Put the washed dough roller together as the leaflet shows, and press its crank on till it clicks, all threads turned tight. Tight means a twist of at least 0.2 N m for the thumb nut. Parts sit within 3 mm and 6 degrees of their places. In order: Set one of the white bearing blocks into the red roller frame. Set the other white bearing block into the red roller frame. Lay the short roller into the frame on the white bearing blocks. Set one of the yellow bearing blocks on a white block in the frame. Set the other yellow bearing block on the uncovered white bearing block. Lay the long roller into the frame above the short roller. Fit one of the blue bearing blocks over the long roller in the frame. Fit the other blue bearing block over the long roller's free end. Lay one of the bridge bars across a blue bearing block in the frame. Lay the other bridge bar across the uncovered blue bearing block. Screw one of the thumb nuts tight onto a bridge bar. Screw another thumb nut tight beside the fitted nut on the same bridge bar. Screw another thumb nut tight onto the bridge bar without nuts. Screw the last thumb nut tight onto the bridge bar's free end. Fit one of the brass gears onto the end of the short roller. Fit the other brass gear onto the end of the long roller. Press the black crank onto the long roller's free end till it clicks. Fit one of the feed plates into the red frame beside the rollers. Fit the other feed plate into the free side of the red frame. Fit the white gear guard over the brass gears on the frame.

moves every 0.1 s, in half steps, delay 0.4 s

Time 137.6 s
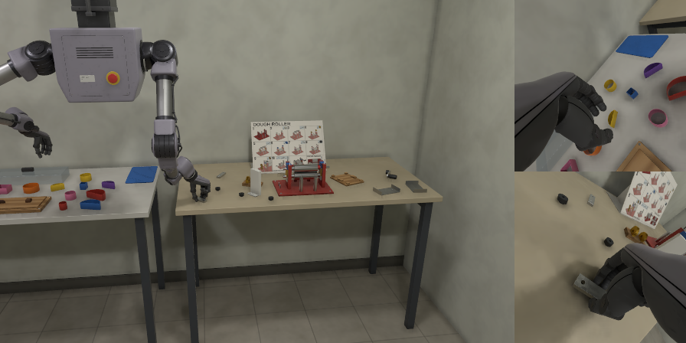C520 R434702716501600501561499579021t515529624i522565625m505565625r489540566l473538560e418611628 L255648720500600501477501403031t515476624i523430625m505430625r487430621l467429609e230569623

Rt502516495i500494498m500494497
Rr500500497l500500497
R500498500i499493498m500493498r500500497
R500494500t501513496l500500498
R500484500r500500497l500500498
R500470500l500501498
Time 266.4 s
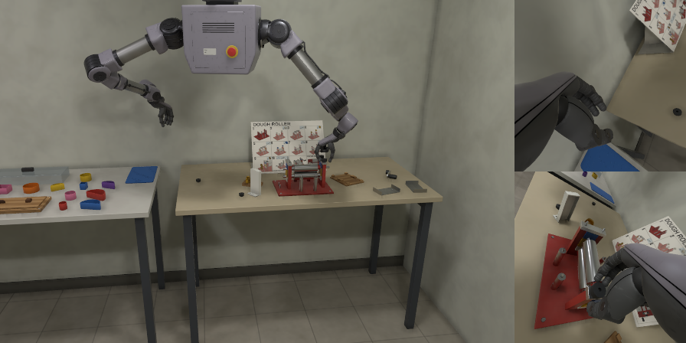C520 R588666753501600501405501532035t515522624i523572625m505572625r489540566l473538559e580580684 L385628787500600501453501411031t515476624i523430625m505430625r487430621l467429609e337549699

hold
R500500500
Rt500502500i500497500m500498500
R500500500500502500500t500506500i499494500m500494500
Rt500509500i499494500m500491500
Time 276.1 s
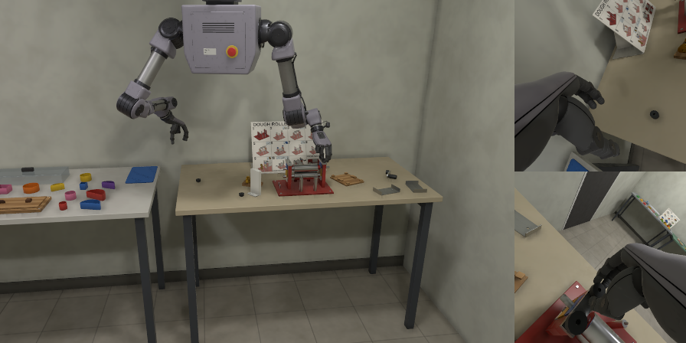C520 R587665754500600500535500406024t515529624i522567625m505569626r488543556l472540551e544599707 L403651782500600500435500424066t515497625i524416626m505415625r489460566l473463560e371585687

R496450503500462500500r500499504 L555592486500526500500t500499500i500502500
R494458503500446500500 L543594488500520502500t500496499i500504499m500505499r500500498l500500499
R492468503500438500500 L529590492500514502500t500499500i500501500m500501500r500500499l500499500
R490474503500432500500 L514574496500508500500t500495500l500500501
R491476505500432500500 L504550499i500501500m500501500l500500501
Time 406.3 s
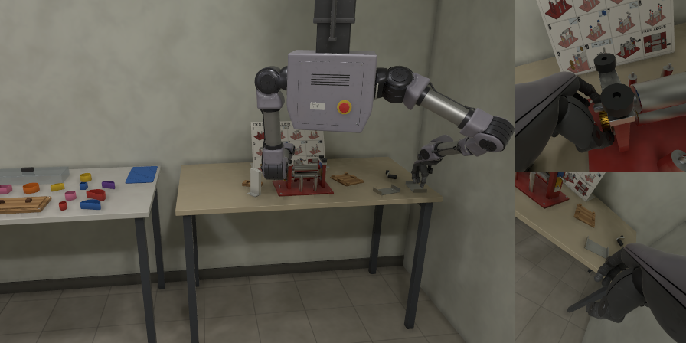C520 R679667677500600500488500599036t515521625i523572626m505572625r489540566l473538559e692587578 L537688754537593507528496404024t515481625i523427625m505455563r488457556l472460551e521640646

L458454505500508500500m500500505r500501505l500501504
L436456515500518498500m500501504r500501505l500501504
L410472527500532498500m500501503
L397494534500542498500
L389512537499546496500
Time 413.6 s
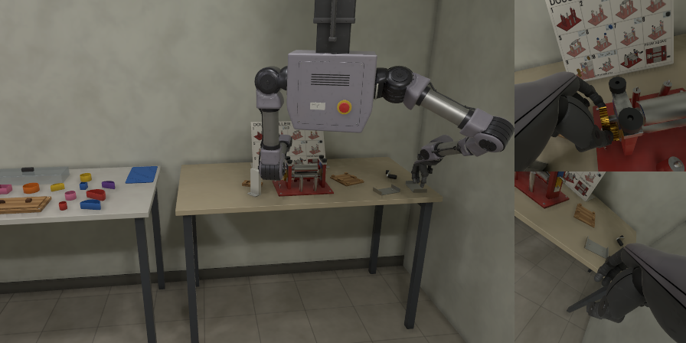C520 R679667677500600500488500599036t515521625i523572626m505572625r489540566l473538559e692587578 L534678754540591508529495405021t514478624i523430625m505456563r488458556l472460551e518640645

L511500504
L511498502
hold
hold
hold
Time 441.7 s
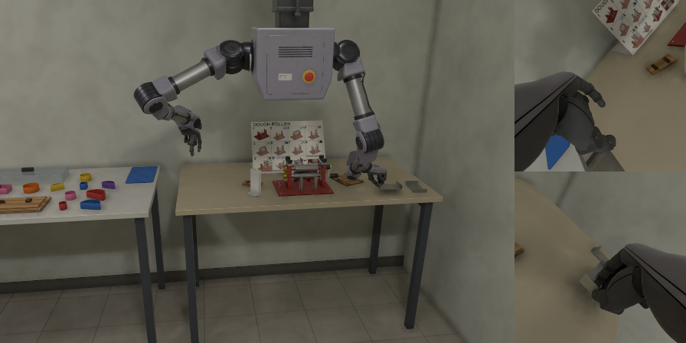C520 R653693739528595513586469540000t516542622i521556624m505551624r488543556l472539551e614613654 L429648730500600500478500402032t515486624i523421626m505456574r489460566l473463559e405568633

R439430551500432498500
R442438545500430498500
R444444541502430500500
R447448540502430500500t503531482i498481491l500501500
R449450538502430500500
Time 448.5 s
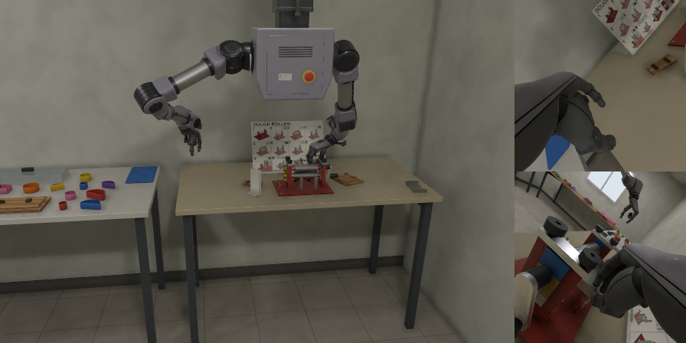C520 R577677776470595489412469465009t515535623i522560624m505558624r489541560l472539554e602609721 L429648730500600500478500402032t515486624i523421626m505456574r489460566l473463559e405568633

R500450500
R500482500
hold
hold
B500499499
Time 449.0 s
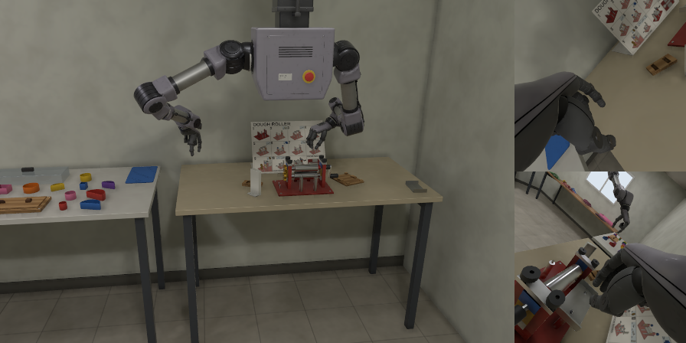C520 R577654776471595490412469465013t515533624i522561625m505560625r489540566l473538559e609611714 L429648730500600500478500402032t515486624i523421626m505456574r489460566l473463559e405568633

B500494491
B501486475
B501477457
B501469443
B501464434
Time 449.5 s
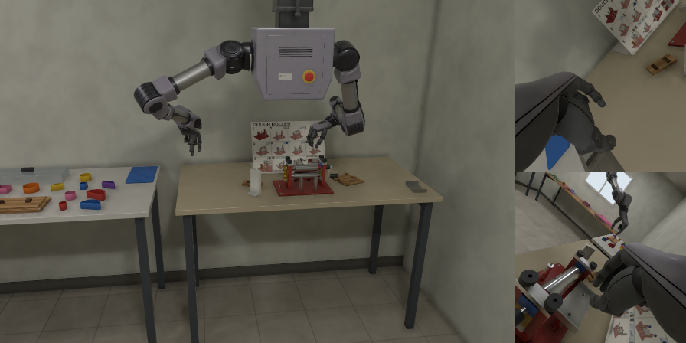C520 R577653776470595489412469465013t515533624i522561626m505560625r489540566l473538559e610611714 L429648730500600500478500403032t515486624i523421626m505456574r489460566l473463559e405568633

B501462430
B501463432
B501467440
B501474452
B500484470
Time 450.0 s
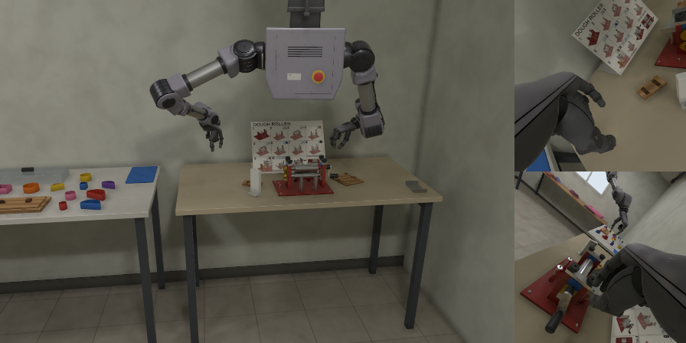C520 R610653769469595494407469481013t515533624i522561626m505560625r489540566l473538559e629611703 L457648749500600500461500408032t515486624i523421626m505456574r489460566l473463559e414568655

B500494487
hold
hold
hold
hold
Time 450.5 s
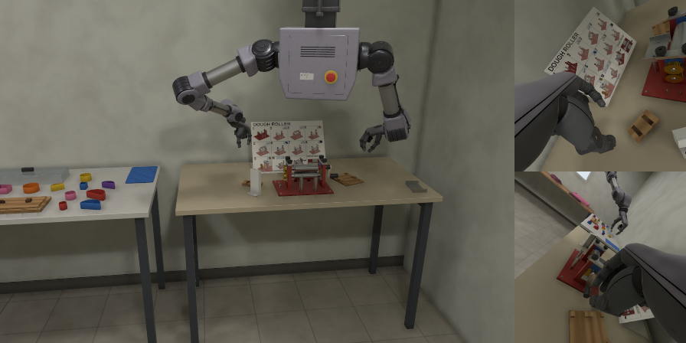C520 R641653756468595500405468497013t515533624i522561626m505560625r489540566l473538559e650611686 L486648763500600500446500416032t515486624i523421626m505456574r489460566l473463559e430568680

hold
R504502499500502500500
R519518496500508500500t500498500i500502500m500502500
R542534488500518500500
R570548482500534500500m500502500
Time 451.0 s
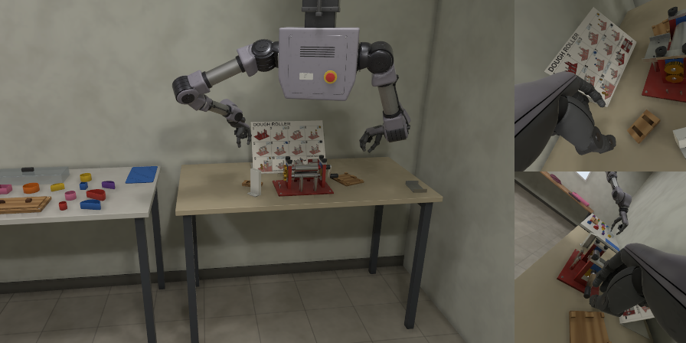C520 R640653756468595500405469497013t515533624i522561626m505560625r489540566l473538559e650611686 L486648763500600500446500416032t515486624i523421626m505456574r489460566l473463559e430568680

R591554477500550500500
R599552475500560500500
R599548473500568500500
R593542475502570498500
R589540476502570498500
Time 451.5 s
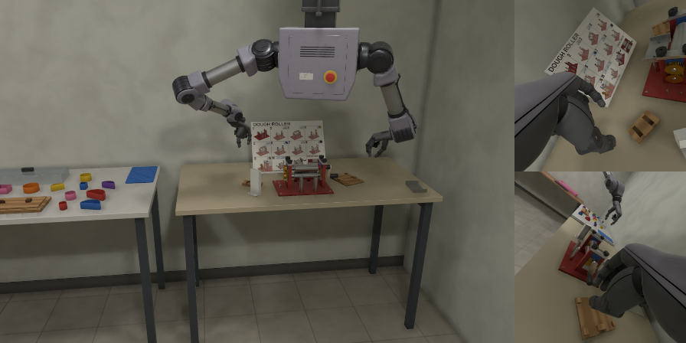C520 R651661754469595505406468513017t515531624i522563626m505563625r489540566l473538559e655610681 L486648763500600500446500416032t515486624i523421626m505456574r489460566l473463559e430568680

R589538477500570500500
R589538477500570500500
R589540477502570500500
R595546476502572498500
R595550476502566498500
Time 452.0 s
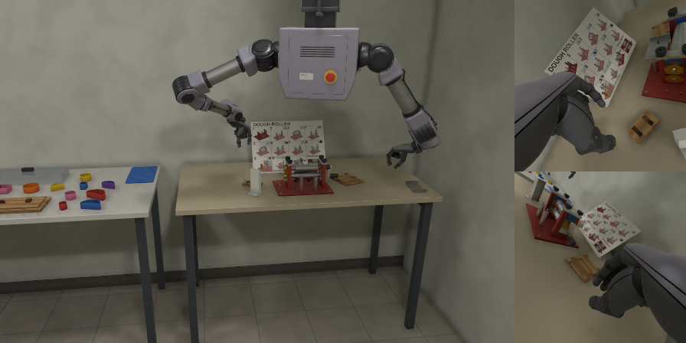C520 R675672748477595521430469564017t515531624i522563626m505563625r489540566l473538559e669605661 L486648763500600500446500416032t515486624i523421626m505456574r489460566l473463559e430568680

R594554479500558500500
R570554484500542500500
R547550491500528498500
R521538495
R508526498
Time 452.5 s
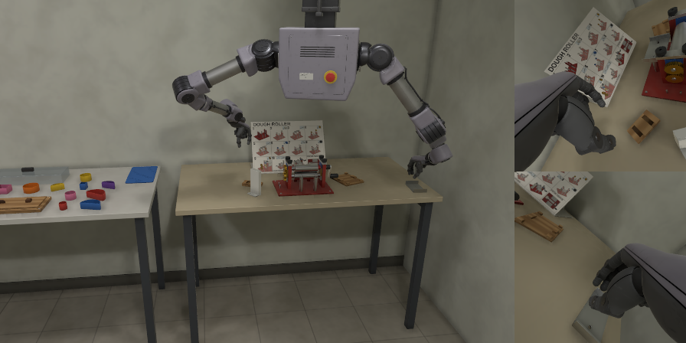C520 R699683742492595530477469592017t515531624i522563626m505563625r489540566l473538559e672602651 L486648763500600500446500416032t515486624i523421626m505456574r489460566l473463559e430568680

hold
R500504500500502500500
hold
R500500500500500500500
R500502500
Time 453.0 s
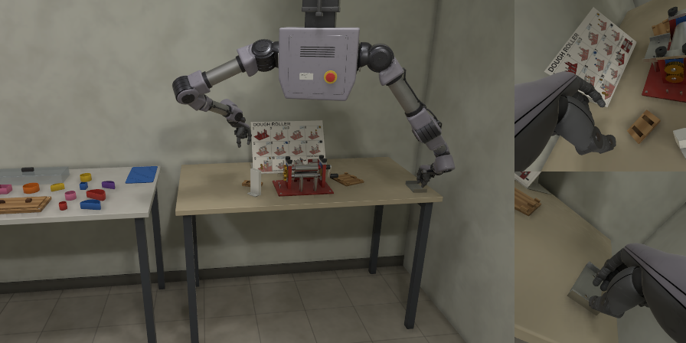C520 R708693740498595531492469595017t515531624i522563626m505563625r489540566l473538559e671603658 L486648763500600500446500416032t515486624i523421626m505456574r489460566l473463559e430568680

R500514502
R500526502
R500530502
R500530500
R500524500
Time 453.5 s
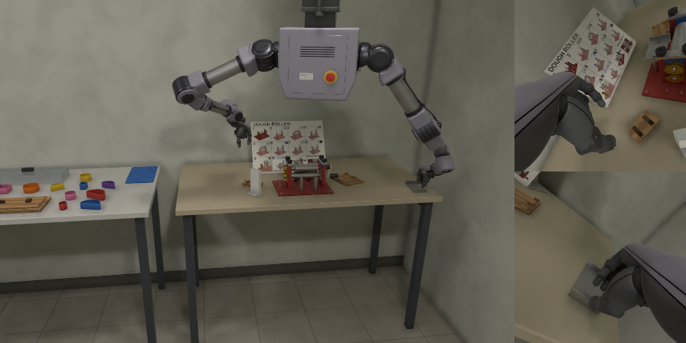C520 R708694740498595531493469595017t515531624i522563626m505563625r489540566l473538559e670603658 L486648763500600500446500416032t515486624i523421626m505456574r489460566l473463559e430568680

R498518500
hold
hold
R498504500
Rt500498501
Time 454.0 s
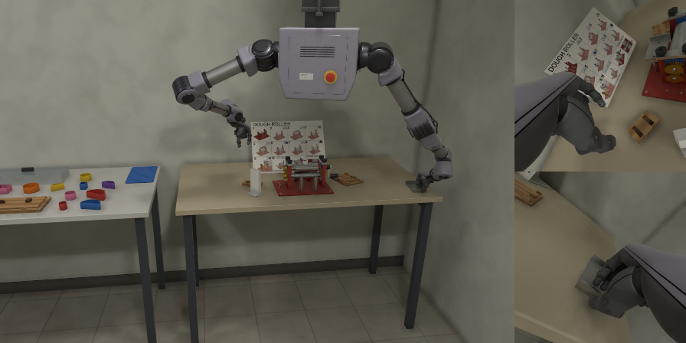C520 R708701741498595531493469595017t515531624i522563626m505563625r489540566l473538559e670603669 L486648763500600500446500416032t515486624i523421626m505456574r489460566l473463559e430568680

Rt499497501
Rt499499501i500497500m500498500
Rt499503500i499494499m500495500
Rt499504500i499493499m500495500
Rt499504500i499494500m500495500
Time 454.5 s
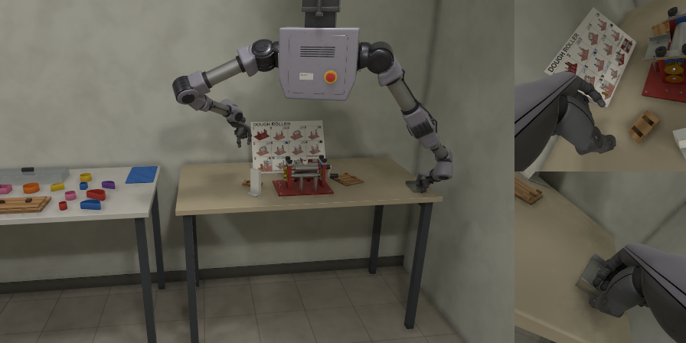C520 R709701741498595531493469595015t516533624i522563626m505563625r489540566l473538559e670603673 L486648763500600500446500416032t515486624i523421626m505456574r489460566l473463559e430568680

Rt500503500m500495500
Rt500503500i500495500m500495500
Rt500498501i500497500m500495500
Rt502514494i499491496m500494496r500500499l500500499
Rt504531485i499484492m500487492r500500497l500500497
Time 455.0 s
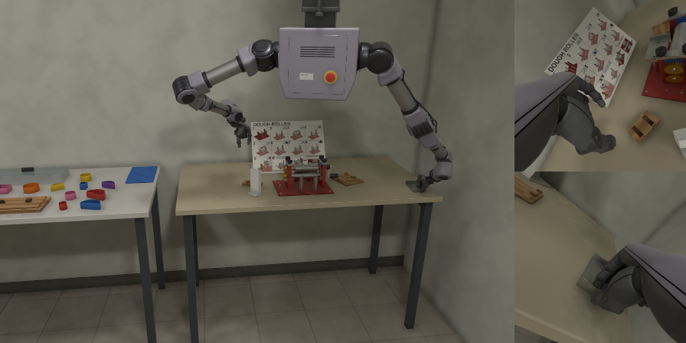C520 R708701741498595530493469595003t515538624i521555626m505557625r489540566l473538559e670603673 L486648763500600500446500416032t515486624i523421626m505456574r489460566l473463559e430568680

Rt507542474i498478488m500482487
Rt507539476m500482488r500500497l500500498
R502496500i498477488m500481488r500500497l500500498
R502490500i498476488l500500498
R502484498r500500497l500500498
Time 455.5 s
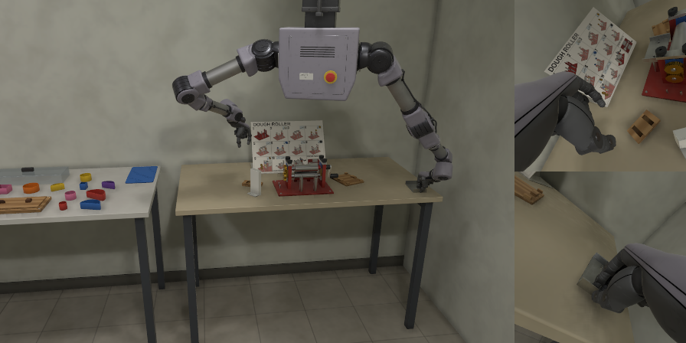C520 R708702741498595530493469595000t515541623i521553625m505553625r489540564l473538557e670603673 L486648763500600500446500416032t515486624i523421626m505456574r489460566l473463559e430568680

R500476500
R500468500i498476487r500501497l500501498
R500462500
R500472500
Rr500501499l500501498
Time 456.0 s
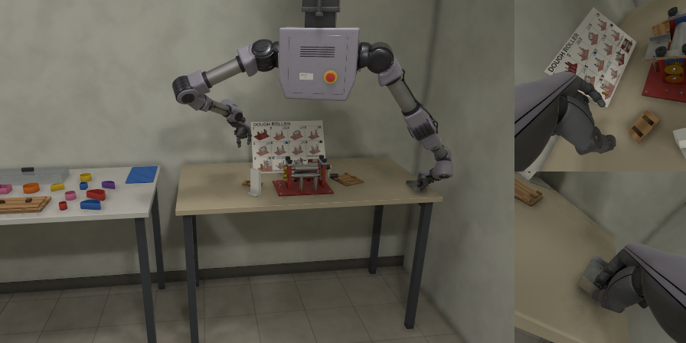C520 R708699741498595530493470595000t515542623i521553626m505553625r489540559l473538554e670603669 L486648763500600500446500416032t515486624i523421626m505456574r489460566l473463559e430568680

hold
hold
hold
hold
R498498500
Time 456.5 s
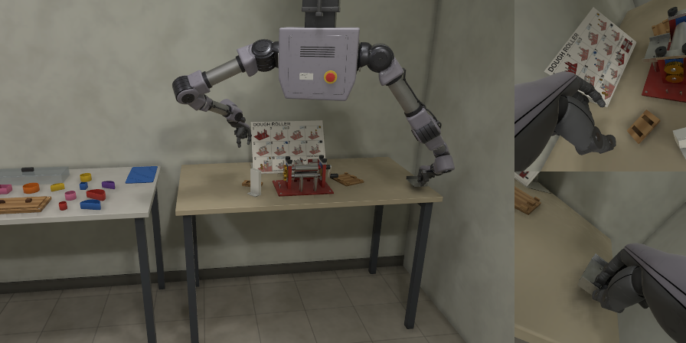C520 R708694741498595530493470595000t515542623i521553625m505553625r488542557l472539552e670603659 L486648763500600500446500416032t515486624i523421626m505456574r489460566l473463559e430568680

hold
R498500500
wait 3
R488476494499498496500
R475450487496496493500
R460424478493494485500
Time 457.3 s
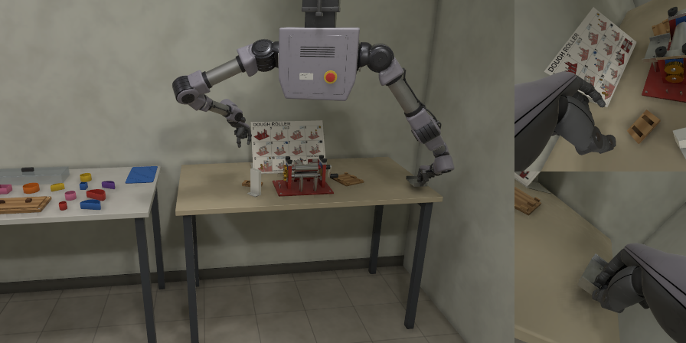C520 R708694741498595530493469595000t515542623i521553625m505553625r488542556l472539551e670604658 L486648763500600500446500416032t515486624i523421626m505456574r489460566l473463559e430568680

R452410478493490479500
R445398482492486473500
R442396480491486469500
R442396480490486467500
R444396478492484465500
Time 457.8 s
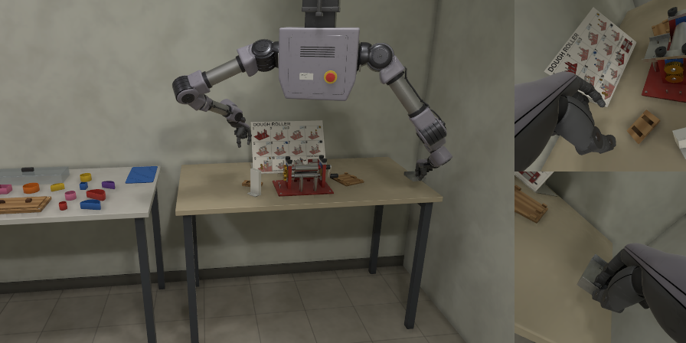C520 R703682738504596526487474596000t515542623i521553625m505553625r488542556l472539551e670602645 L486648763500600500446500416032t515486624i523421626m505456574r489460566l473463559e430568680

R443394476494484466500
R447402475495486470500
R454414478495490477500
R468434485496494484500
R479454488498496490500
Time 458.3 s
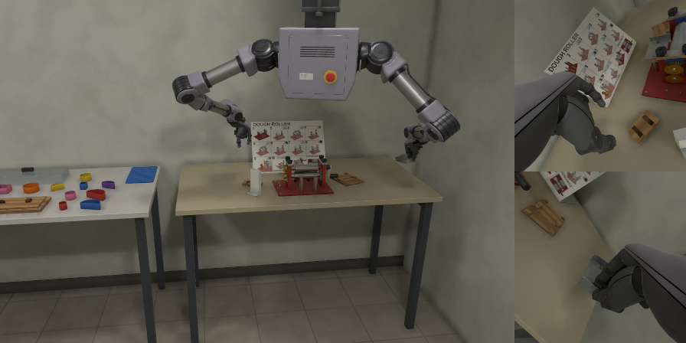C520 R689656732528594521469488594000t515542623i521553625m505553625r488542556l472539551e671592624 L486648763500600500446500416032t515486624i523421626m505456574r489460566l473463559e430568680

R486472493
R491486496500498498500
hold
R500500500t507537478i498475487r500501499l500501500
hold
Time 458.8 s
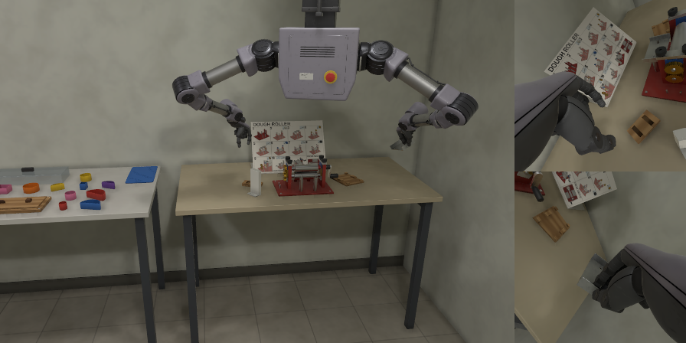C520 R680637727541589520462496592000t515542623i521553625m505553625r488542556l472539551e681575618 L486648763500600500446500416032t515486624i523421626m505456574r489460566l473463559e430568680

hold
B498504505
B493510514
B487517525
B481524537
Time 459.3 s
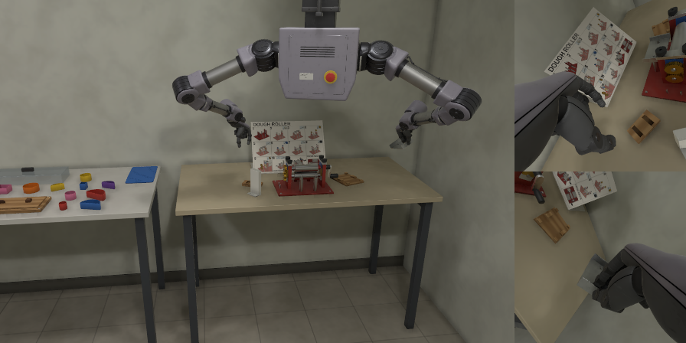C520 R679636727541589521461497592000t514542623i521553626m505553625r488543555l472540551e684571619 L486648763500600500446500416032t515486624i523421626m505456574r489460566l473463559e430568680

B475530547
B470536555
B466541564
B462545571
B458549578
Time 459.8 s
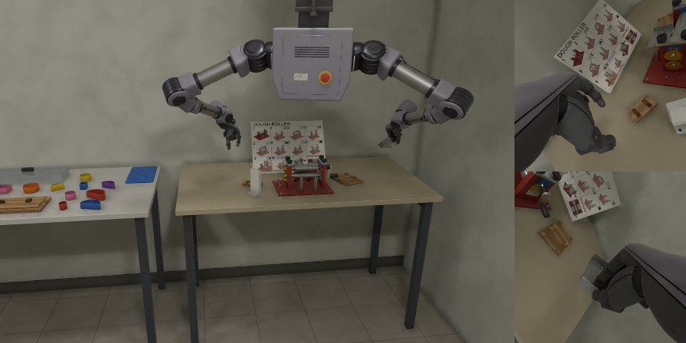C520 R665636733539589524454497589000t514542623i521553626m505553625r488543555l472540551e680571624 L469648753500600500453500412032t515486624i523421626m505456574r489460566l473463559e422568669

B456551580
B454553585
B454553584
B455552583
B456552582
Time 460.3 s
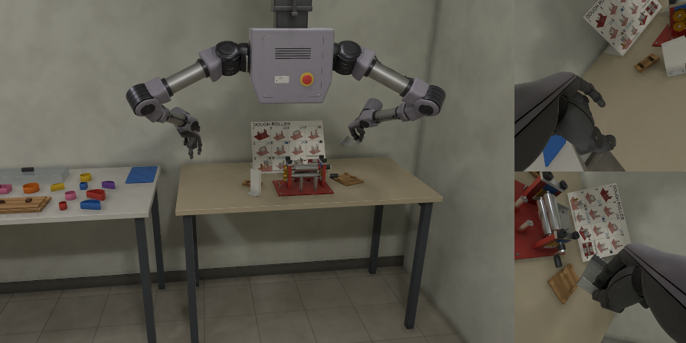C520 R620636741533589533434497575000t514542623i521553626m505553625r488543555l472540551e662571638 L426648713500600500475500403032t515486624i523421626m505456574r489460566l473463559e401568623

B458549578
B460547575
Ri498475486 B464543568
B469537558
B474532549
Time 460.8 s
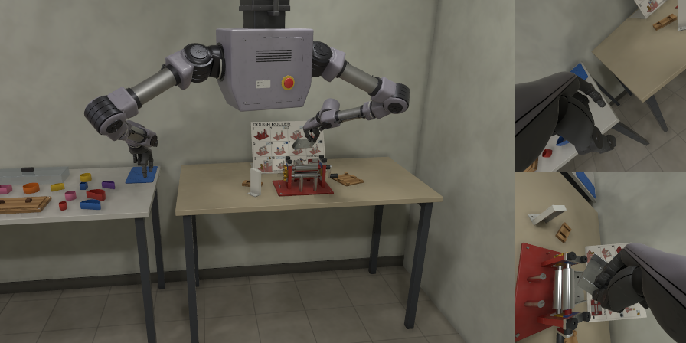C520 R565636736522589541415497552000t514542623i521553626m505553625r488543555l472540551e635571650 L387648652500600500505500400032t515486624i523421626m505456574r489460566l473463559e390568559

B479526541
B485519529
B491512518
hold
hold
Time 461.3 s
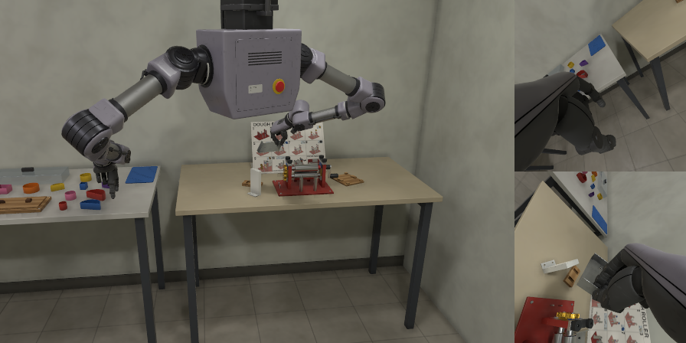C520 R527636722512589544405497533000t514541623i521553625m505553625r488543555l472540551e613571654 L371648602500600500526500404032t515486624i523421626m505456574r489460566l473463559e395568509

hold
hold
hold
hold
R498498499500502500500
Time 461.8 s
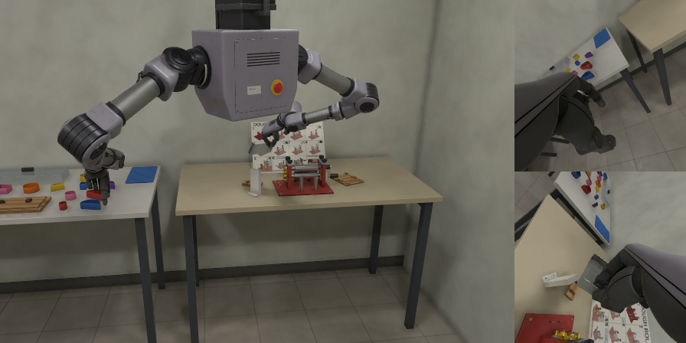C520 R520636718510589545404497528000t514541623i521553625m505553625r488543555l472540551e607571653 L369648591500600500531500405032t515486624i523421626m505456574r489460566l473463559e398568496

R491496493499510502500
R483500482498520503500
R490524470497534508500
R508550461494548511500
R525562461493560512500
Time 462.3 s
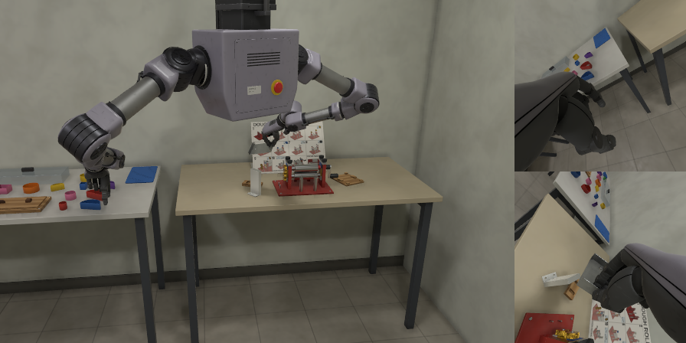C520 R520636718511589545404497529000t514541623i521553625m505553625r488543555l472540551e606572653 L370648591500600500531500405032t515486624i523421626m505456574r489460566l473463559e398568496

R534556469496564512500
R541550476497566513500
R545544481499564514500
R548542487502566514500
R547538491505566514500
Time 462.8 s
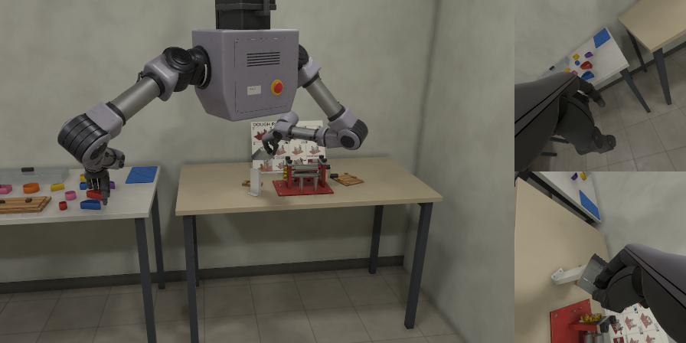C520 R521646710519592535423492564000t514541623i521553625m505553625r488543555l472540551e589599623 L369648591500600500531500405032t515486624i523421626m505456574r489460566l473463559e398568496

R546534495505566514500i498474485
R547532501507566513500
R548530507509566512500
R548530510510566510500
R548526520510566510500
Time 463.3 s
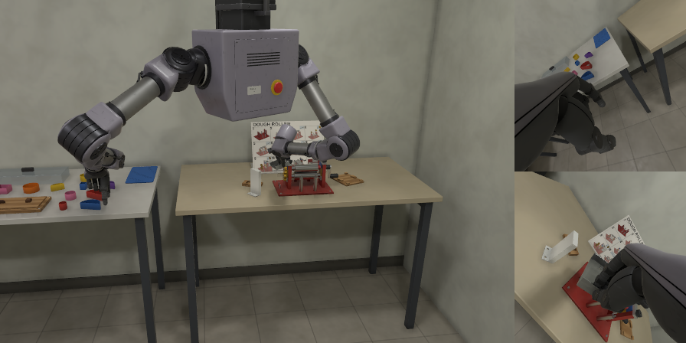C520 R533657705523595522472485595000t514541623i521553625m505553625r488543555l472540551e579604608 L369648591500600500531500405032t515486624i523421626m505456574r489460566l473463559e398568496

R549524525511566509500
R545518537514566505500
R541514545515566504500
R533510556515568504500
R525506565514566501500
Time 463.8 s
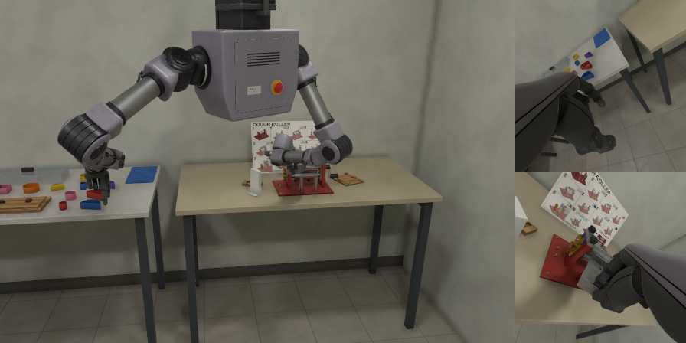C520 R545665707523596515532478592000t514541623i521553625m505553625r488543555l472540551e573608610 L369648591500600500531500405032t515486624i523421626m505456574r489460566l473463559e398568496

R514502577516566499500
R505498585515566497500
R494504589512562497500
R485516587511554496500
R487528563508536496500
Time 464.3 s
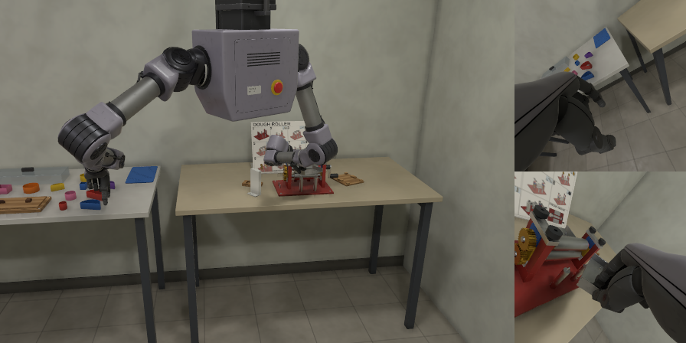C520 R554668720527595512577471557000t514541623i521553625m505553625r488543555l472540551e563615627 L369648591500600500531500405032t515486624i523421626m505456574r489460566l473463559e398568496

R493536532
R504532505
R504524501500500500500
R500512503
hold
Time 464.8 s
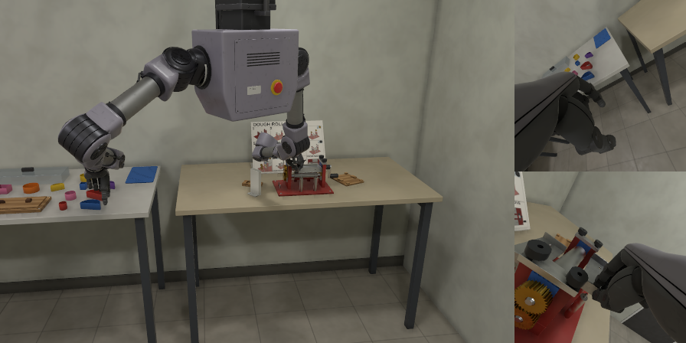C520 R551673738534594508593466515000t514541623i521553625m505553625r488543555l472540551e541617655 L369648592499600500531500405032t515486624i523421626m505456574r489460566l473463559e398568496

hold
hold
hold
hold
R502498501
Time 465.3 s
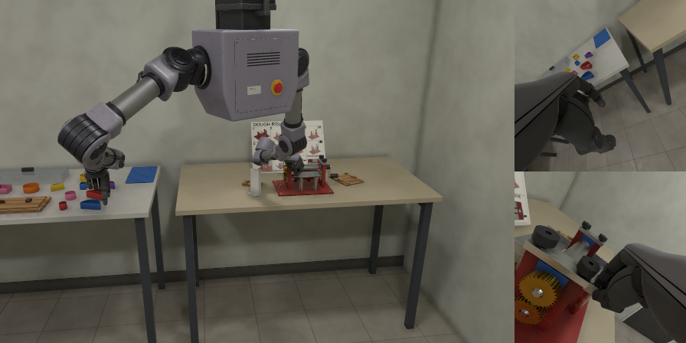C520 R552677738534594508593466515000t514541623i521553625m505553625r488543555l472540551e538616657 L369648591500600500531500405032t515486624i523421626m505456574r489460566l473463559e398568496

R503498502
hold
hold
R500500500t508536479m500482489
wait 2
R500502500
R500502500499502502500
R498504499500502503500
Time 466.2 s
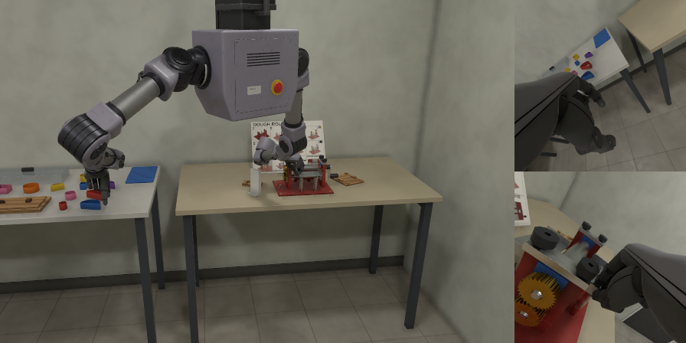C520 R552677738534594508593466515000t515541623i521553625m505553625r488543555l472540551e539616657 L369648591500600500531500405032t515486624i523421626m505456574r489460566l473463559e398568496

R500504500500500503500
hold
R502502501
R500502500
hold
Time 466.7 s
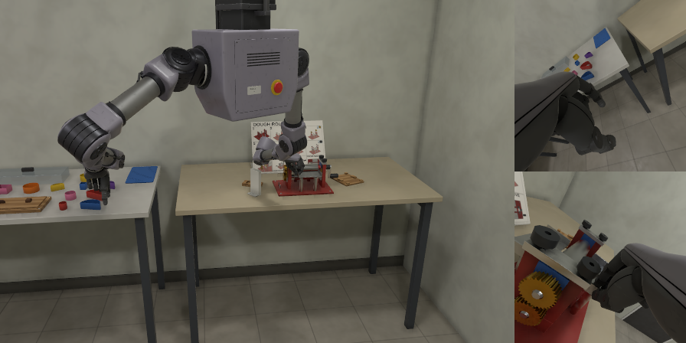C520 R552678738532594508593467514000t515541623i521553625m505553625r488543555l472540551e538616658 L369648591500600500531500405032t515486624i523421626m505456574r489460566l473463559e398568496

hold
hold
R502498501499500502500
R502500501498500503500
hold
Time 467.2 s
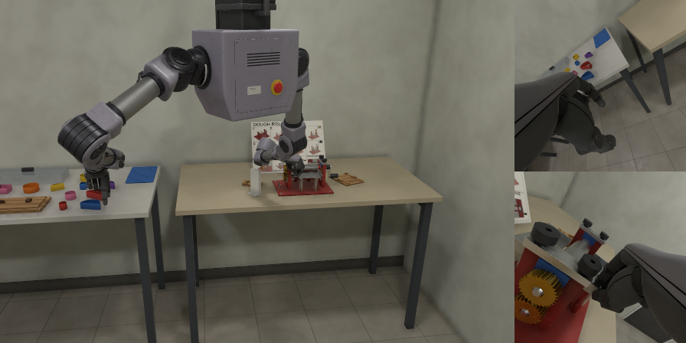C520 R552679738532594507593467515000t515541623i521553625m505553625r488543555l472540551e539616657 L369648591500600500531500405032t515486624i523421626m505456574r489460566l473463559e398568496

R500504500500498503500
R500506500
R501508498
R500506500
R499506502
hold
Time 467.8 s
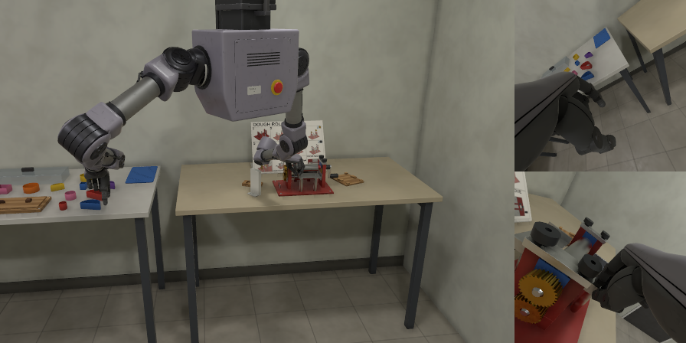C520 R552679738530595507594469516000t515541623i521553625m505553625r488543555l472540551e539616657 L369648591500600500531500405032t515486624i523421626m505456574r489460566l473463559e398568496

hold
hold
R500500500500502500500t505528486i498479489m500486492
Rt501510496i499493497m500495497
Rt500499500i500501500m500501500
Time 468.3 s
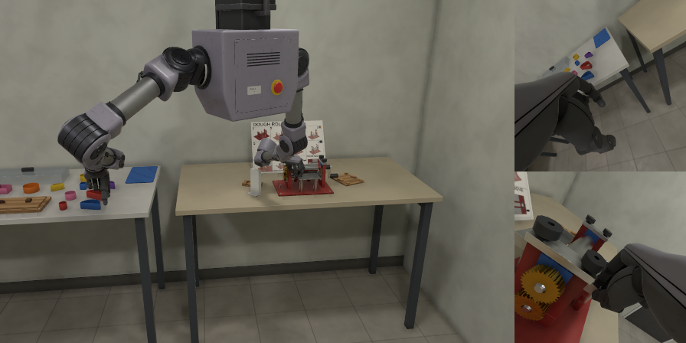C520 R553680738530595507594470516000t515541623i521553625m505552625r488543555l472540551e539616658 L369648591500600500531500405032t515486624i523421626m505456574r489460566l473463559e398568496

hold
hold
Rt500500499i500501500m500500499
Rt500498500i500503500m500503500
Rt500494500i501507499m500507500r500499503l500499502
Rt501494501i501506500r500497506l500499504
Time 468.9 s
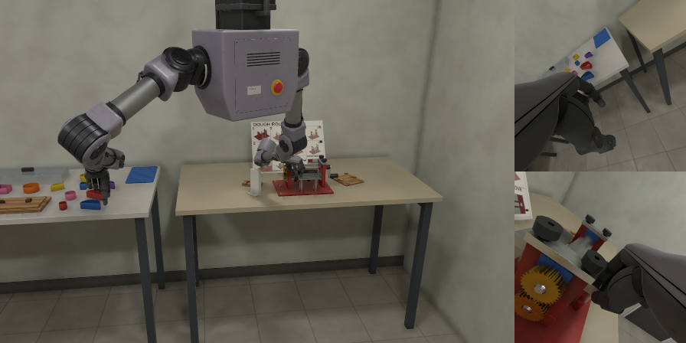C520 R553681738530595507594470515001t515539624i521555626m505554625r488543555l472540551e539616658 L369648591500600500531500405032t515486624i523421626m505456574r489460566l473463559e398568496

R500498500t500497501i500503500m500503500r500498507l500499504
R500484500r500499506l500499505
R500470500r500500504l500499504
R501460498r500500503l500499503
R501460498l500499502
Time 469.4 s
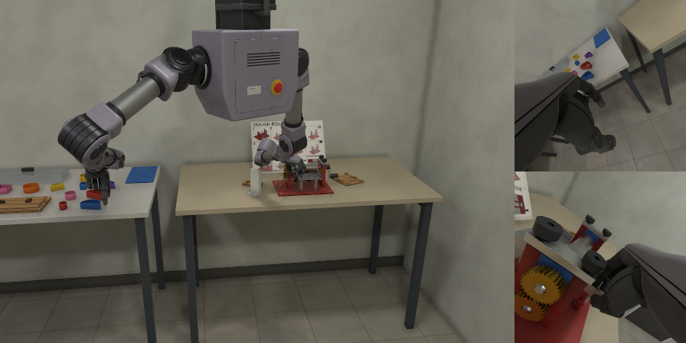C520 R553680738530595507594470515013t515533624i522561625m505561625r489541560l473539554e539616658 L369648591500600500531500405032t515486624i523421626m505456574r489460566l473463559e398568496

R500474500
hold
hold
hold
Rt500495501i500507502m500497498
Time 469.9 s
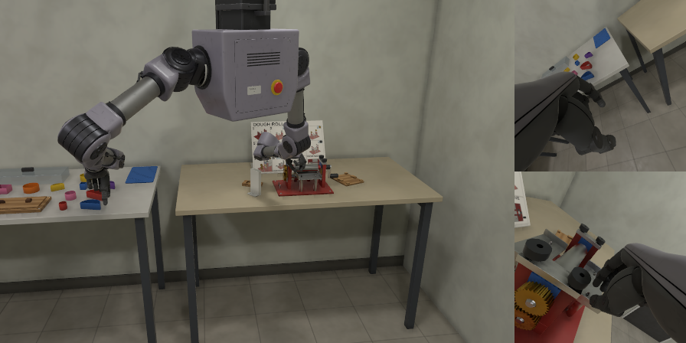C520 R553672738530595507594470515013t515533624i522561625m505561625r489540566l473538559e542616656 L369648591500600500531500405032t515486624i523421626m505456574r489460566l473463559e398568496

Rt500482502i502521503m500486486
Rt500467501i503534501m500483468
Rt500463498i503534497m500489460
Rt500473496i502522496m500498469
Rm500501484
Rm500500493
